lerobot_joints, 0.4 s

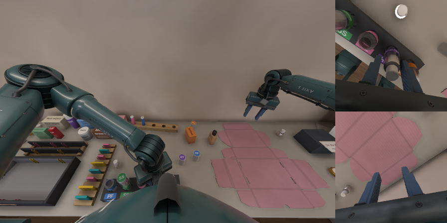R joints 91 56 -98 69 -87 84 -142, 535 -435 1007, 0 0 -100, 44 90 0, 42. L joints 97 17 -118 129 -102 66 143, 262 44 940, 0 0 -100, 49 -87 0, 38. Torso joints 471. Base. Head 0 41. Camera 113 0 1407, 75 0 -66, 0 -100 0
{"right_j1.pos": 90.8, "right_j2.pos": 56.5, "right_j3.pos": -97.5, "right_j4.pos": 68.7, "right_j5.pos": -87.3, "right_j6.pos": 83.6, "right_j7.pos": -141.6, "right_grip.pos": 38, "left_j1.pos": 97.2, "left_j2.pos": 16.7, "left_j3.pos": -117.9, "left_j4.pos": 129.2, "left_j5.pos": -101.6, "left_j6.pos": 66.0, "left_j7.pos": 142.5, "left_grip.pos": 35, "t1.pos": 471.0, "forward.pos": 0.0, "left.pos": 0.0, "turn_left.pos": 0.0, "pan.pos": -0.1, "tilt.pos": 41.4}

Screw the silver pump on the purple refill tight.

{"right_j1.pos": 90.8, "right_j2.pos": 56.5, "right_j3.pos": -97.5, "right_j4.pos": 68.7, "right_j5.pos": -87.3, "right_j6.pos": 83.6, "right_j7.pos": -141.6, "right_grip.pos": 38, "left_j1.pos": 97.2, "left_j2.pos": 16.7, "left_j3.pos": -117.9, "left_j4.pos": 129.2, "left_j5.pos": -101.6, "left_j6.pos": 66.0, "left_j7.pos": 142.8, "left_grip.pos": 21, "t1.pos": 471.0, "forward.pos": 0.0, "left.pos": 0.0, "turn_left.pos": 0.0, "pan.pos": -0.1, "tilt.pos": 41.3}
